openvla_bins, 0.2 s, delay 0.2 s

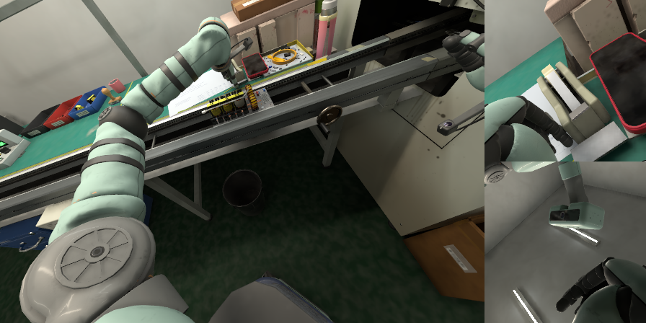R 260 -142 191, -76 -64 11, -46 41 -79, 9, tips 13 24 104, 13 55 105, 6 36 62. L -31 -282 580, 39 42 82, 46 68 -57, 16, tips 12 -19 105, 13 -60 106, 5 -36 62. Camera 1101, -27 -55 -79

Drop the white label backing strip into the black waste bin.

128 128 128 128 128 128 29 128 128 128 128 128 128 128 128 128 127 127 124 138 122 133 51 128 128 128 128 128 128 128 128 128
